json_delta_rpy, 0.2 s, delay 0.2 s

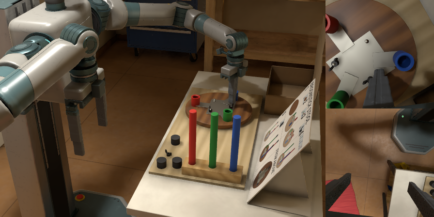R 331 -389 330, 0 0 -100, 2 100 0, 128. L 601 376 64, -1 -1 -100, 44 90 -1, 0. Base. Camera 776 -1236 944, -25 83 -50, 96 27 -2

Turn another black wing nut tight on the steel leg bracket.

{"left": {"position": {"x": -2.2, "y": -22.1, "z": 0.4}}}
